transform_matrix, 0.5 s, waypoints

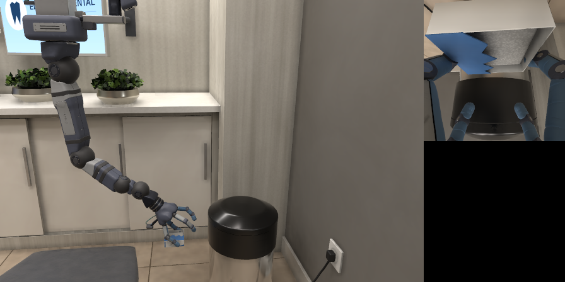R 438 -101 303, 70 -5 -71, 56 66 50, 110, tips 0 -67 146, 63 2 146, 0 59 147, -59 0 147. Base. Camera 405 -1254 1012, 11 95 -27, 99 -12 1
matrix: -0.446 0.558 0.700 0.438 0.746 0.664 -0.055 -0.101 -0.495 0.497 -0.712 0.303; gripper: 0.110; thumb: 0.000 -0.067 0.146; index: 0.063 0.002 0.146; middle: 0.000 0.059 0.147; ring: -0.059 0.000 0.147
base: 0.000 0.000 0.000

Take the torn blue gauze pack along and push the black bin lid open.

matrix: -0.446 0.559 0.699 0.454 0.746 0.664 -0.054 -0.142 -0.494 0.497 -0.713 0.321; gripper: 0.108; thumb: 0.000 -0.065 0.147; index: 0.059 -0.001 0.147
